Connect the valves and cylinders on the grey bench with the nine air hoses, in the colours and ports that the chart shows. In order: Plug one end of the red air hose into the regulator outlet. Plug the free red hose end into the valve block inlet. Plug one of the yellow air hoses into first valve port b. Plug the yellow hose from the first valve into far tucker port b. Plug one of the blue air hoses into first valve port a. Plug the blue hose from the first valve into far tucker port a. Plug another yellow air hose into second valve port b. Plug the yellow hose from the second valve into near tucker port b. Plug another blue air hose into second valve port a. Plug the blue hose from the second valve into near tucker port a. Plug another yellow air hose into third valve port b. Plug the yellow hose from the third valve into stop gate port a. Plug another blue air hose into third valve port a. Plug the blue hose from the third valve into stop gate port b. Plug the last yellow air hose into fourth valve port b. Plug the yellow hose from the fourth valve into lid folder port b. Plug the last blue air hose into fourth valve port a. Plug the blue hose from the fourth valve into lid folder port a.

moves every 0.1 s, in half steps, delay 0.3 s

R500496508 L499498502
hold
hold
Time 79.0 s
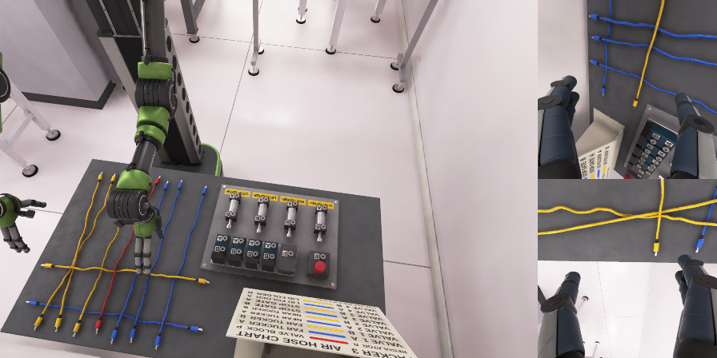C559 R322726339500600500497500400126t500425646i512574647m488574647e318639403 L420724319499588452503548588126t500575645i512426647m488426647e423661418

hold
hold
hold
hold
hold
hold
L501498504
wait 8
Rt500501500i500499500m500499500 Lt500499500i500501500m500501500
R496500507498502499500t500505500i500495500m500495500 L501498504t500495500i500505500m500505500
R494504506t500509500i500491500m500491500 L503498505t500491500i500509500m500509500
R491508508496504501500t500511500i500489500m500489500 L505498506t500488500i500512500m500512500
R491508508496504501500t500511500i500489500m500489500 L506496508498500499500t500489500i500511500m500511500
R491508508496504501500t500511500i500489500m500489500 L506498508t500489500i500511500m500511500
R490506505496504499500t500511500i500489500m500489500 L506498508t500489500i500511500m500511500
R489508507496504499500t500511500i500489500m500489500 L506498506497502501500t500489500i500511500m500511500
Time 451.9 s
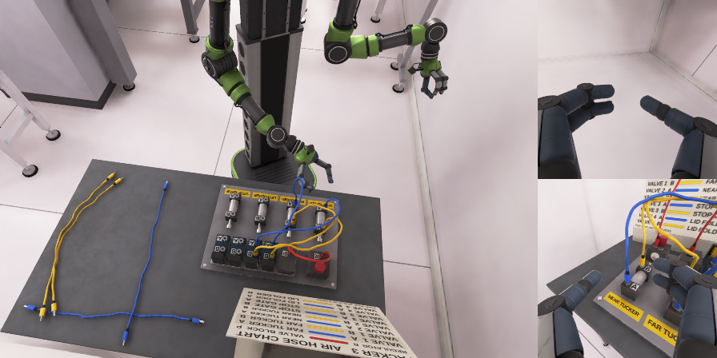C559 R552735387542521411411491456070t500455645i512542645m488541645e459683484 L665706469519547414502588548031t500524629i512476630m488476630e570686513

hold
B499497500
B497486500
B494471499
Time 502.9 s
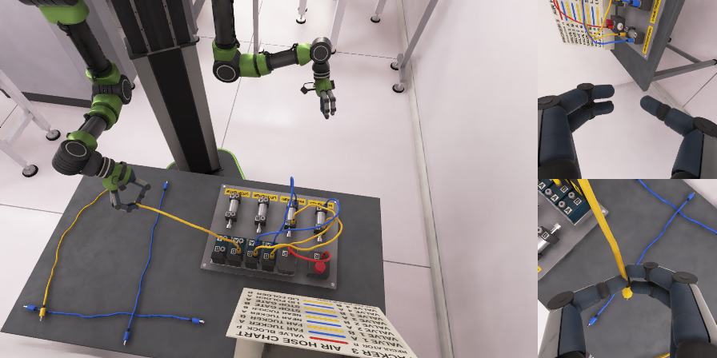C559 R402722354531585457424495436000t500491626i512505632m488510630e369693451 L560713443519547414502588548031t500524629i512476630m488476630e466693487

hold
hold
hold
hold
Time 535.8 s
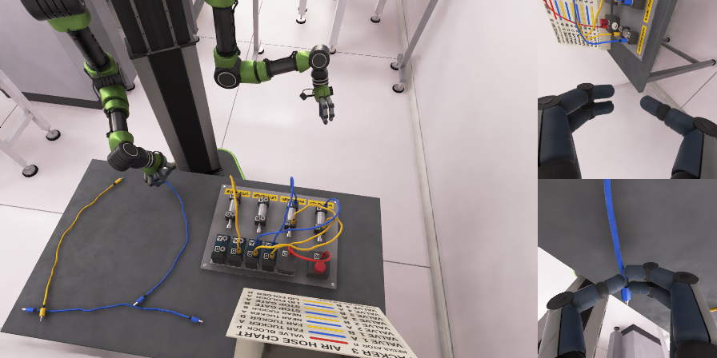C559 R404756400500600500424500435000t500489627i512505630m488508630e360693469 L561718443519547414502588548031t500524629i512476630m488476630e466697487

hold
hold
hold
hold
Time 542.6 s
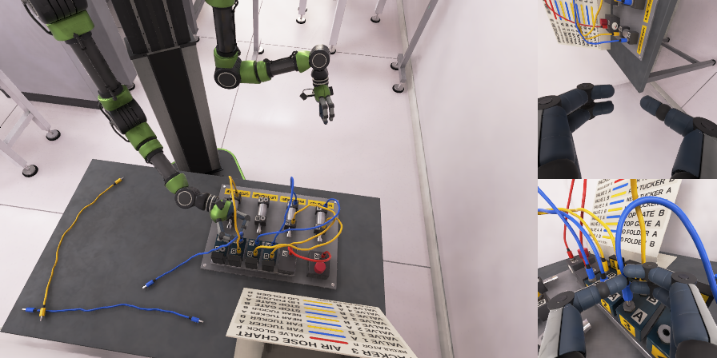C559 R484739336559507419419500441000t500491627i512504632m488509630e385694426 L561718443519547414502588548031t500524629i512476630m488476630e466697487

R494518506
R494520505
R494522505
R494524505
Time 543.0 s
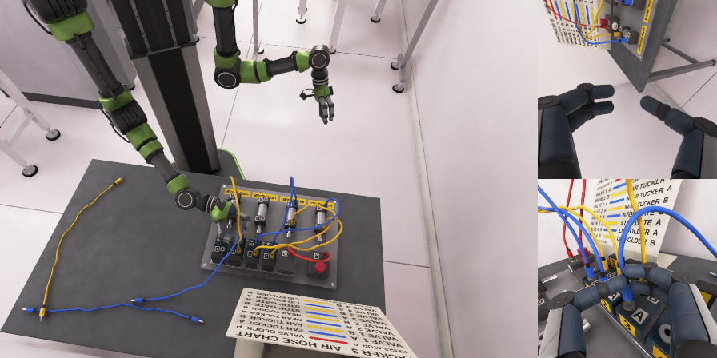C559 R484740336559506419419500441000t500491627i512504632m488509630e386694426 L561718443519547414502588548031t500524629i512476630m488476630e466697487

R492526506
R492526506
R492526504
R496522501
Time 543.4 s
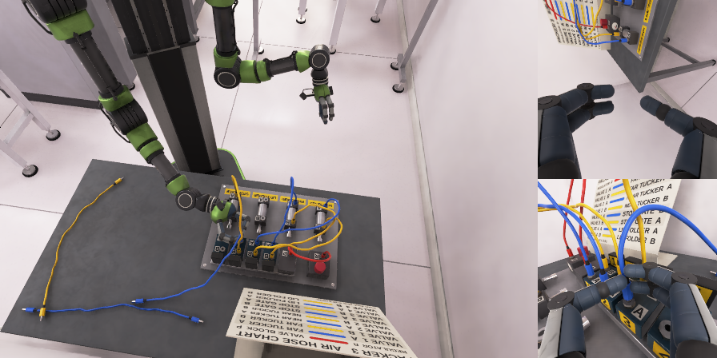C559 R484742336559505419419500441000t500491626i512504632m488510631e387694425 L560718443519547414502588548031t500524629i512476630m488476630e466697487

R499516497
R502516494
hold
hold
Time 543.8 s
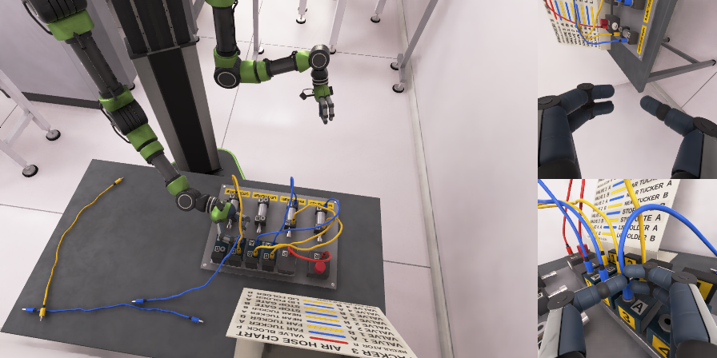C559 R484743337559505419419500441000t500491626i512505632m488510631e387694424 L560718443519547414502588548031t500524629i512476630m488476630e466697487

R499514497
R496512499
hold
hold
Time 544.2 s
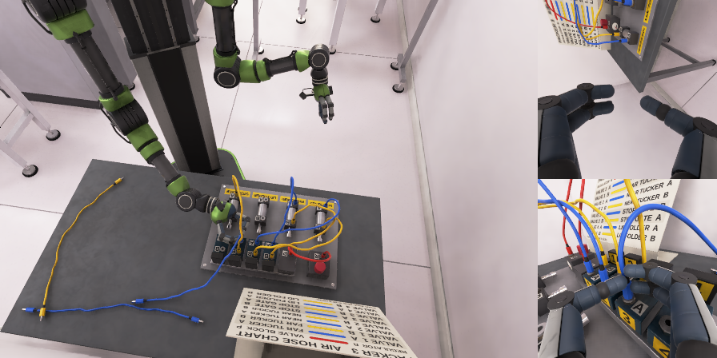C559 R484743337559506419419500441000t500491626i512505632m488510631e388694424 L560717443519547414502588548031t500524629i512476630m488476630e466697487

hold
R497502501
R497494501500500500500
R497492501t500506496i500494493m500493495
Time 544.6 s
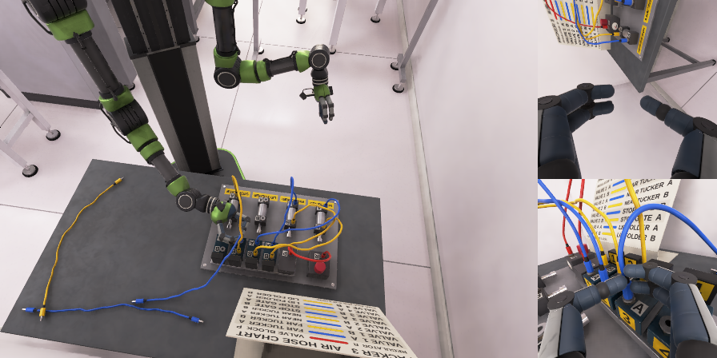C559 R484743337559506419419500441000t500491626i512505632m488510631e387694424 L560718443519547414502588548031t500524629i512476630m488476630e466697487

Rt500495501i500507497m500504498
Rt500487503i500515499m500511500
Rt500485504i500517500m500513501
Rt500488503i500514501m500511501
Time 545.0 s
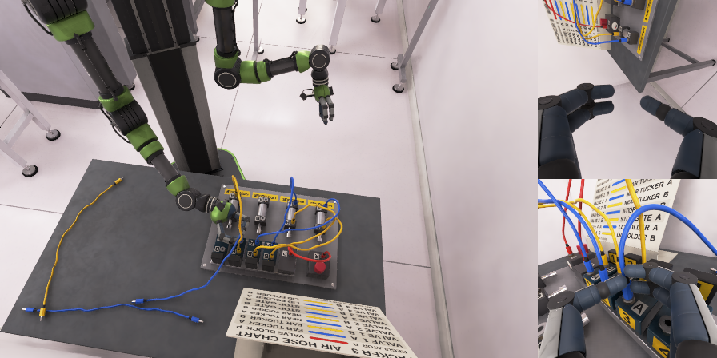C559 R484743336559506419419500441000t500491626i512506631m488510630e386694425 L561718443519547414502588548031t500524629i512476630m488476630e466697487

Rt500495501i500507500m500505500
Ri500502500
R497496501
R493480508
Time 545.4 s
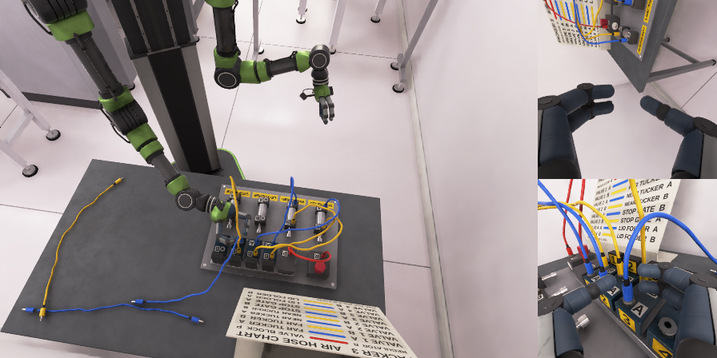C559 R484742337559506419419500441029t500476630i512522631m488522631e386694425 L561718443519547414502588548031t500524629i512476630m488476630e466697487

R488462517t500496500i500504500m500504500
R478454531t500491500i500509500m500509500
R469454540t500496500i500504500m500504500
R457460556t500491504i500510504m500510504
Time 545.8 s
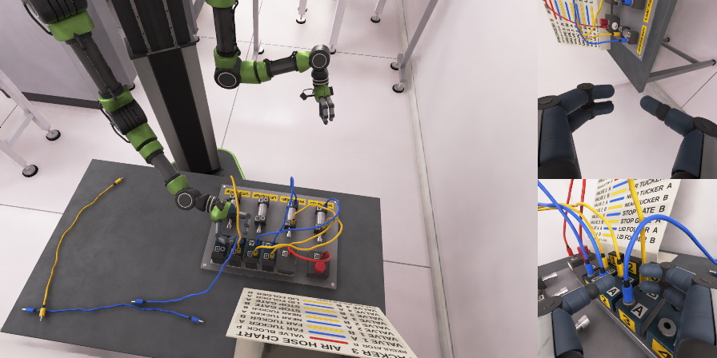C559 R483740337559506419419500441030t500476630i512523631m488523630e384695427 L561718443519547414502588548031t500524629i512476630m488476630e466697487

R448462566497500501500t500495504i500504500m500504500
R440456565494498506500t500489510i500511510m500511510
R435448553492496512500t500495506i500503503m500503503
R443440520491496516500t500501497i500500499m500500499
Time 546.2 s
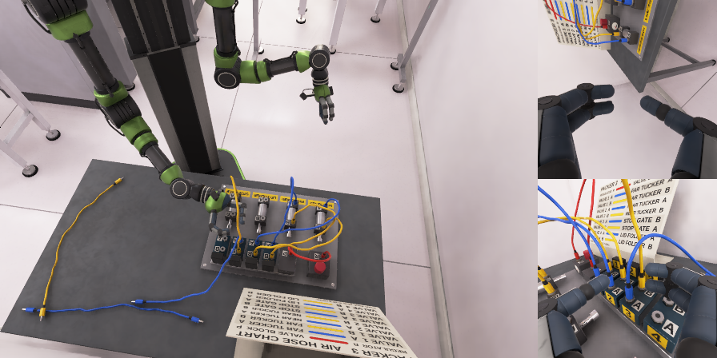C559 R478733345559506419419500441048t500467633i512532633m488532633e375697438 L561718443519547414502588548031t500524629i512476630m488476630e466697487

R455436488492498518500i500495493m500495493
R470432455493500521500t500511492i500489494m500489494
R477430434495500522500t500511496i500490497m500490497
R482432423499500523500t500503498i500498499m500498499
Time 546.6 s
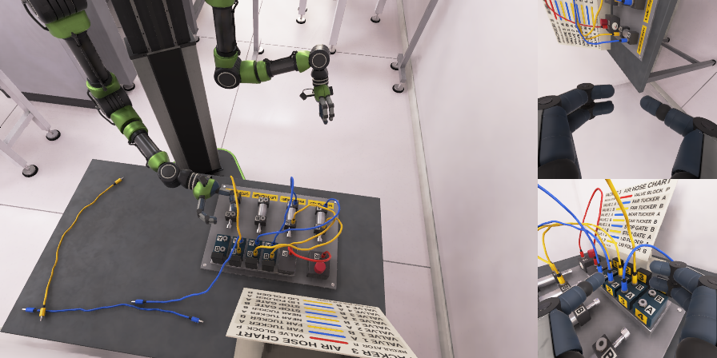C559 R469725350560508420421491439052t500464634i512533634m488533633e366697447 L561718443519547414502588548031t500524629i512476630m488476630e466697487

R486438424500502521500t500504499i500497500m500497500
R490456445502502515500t500505498i500497499m500497499
R492474470t500511495i500492497m500492497
Rt500502499i500498499m500499499
